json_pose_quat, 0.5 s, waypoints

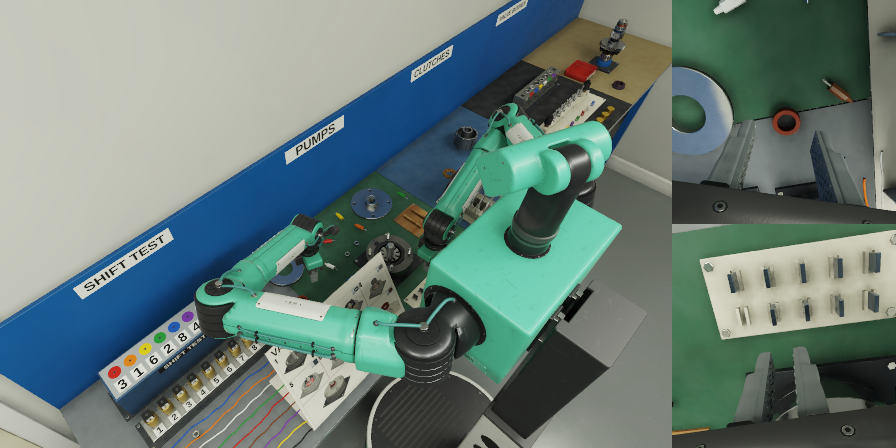R 330 -184 79, 0 0 -100, -8 100 0, 16. L 546 133 140, 0 0 -100, -94 34 0, 45. Base. Camera -68 572 1273, 47 -42 -77, -69 -73 -2
{"right": {"position": [0.330, -0.184, 0.079], "rotation": [0.001, 0.038, -0.999, 0.000], "gripper": 0.016}, "left": {"position": [0.546, 0.133, 0.140], "rotation": [0.001, -0.574, 0.819, 0.000], "gripper": 0.045}, "base": [0.000, 0.000, 0.000]}

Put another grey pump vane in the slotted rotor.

{"right": {"position": [0.307, -0.192, 0.032], "rotation": [0.002, 0.016, -1.000, 0.000]}}
